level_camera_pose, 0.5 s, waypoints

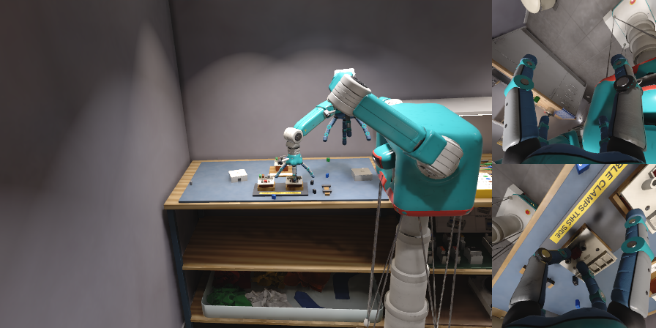R 183 775 1729, 1 100 -1, 17 1 99, 17, tips 0 -15 123, 88 0 115, 0 15 123, -88 0 115. L 318 438 1281, -6 87 -49, 10 50 86, 126, tips 0 73 123, 73 0 123, 0 -73 123, -73 0 123. Base. Camera 864, -3 37 93, 100 7 0
R546694682501600499517501599017t500500500i500500500m500500500r500500500 L580610570494587451510550586126t500500500i500500500m500500500r500500500 B500500500

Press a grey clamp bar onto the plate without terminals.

R565692684501600499581500559053t500482500i507500494m500519500r492500494
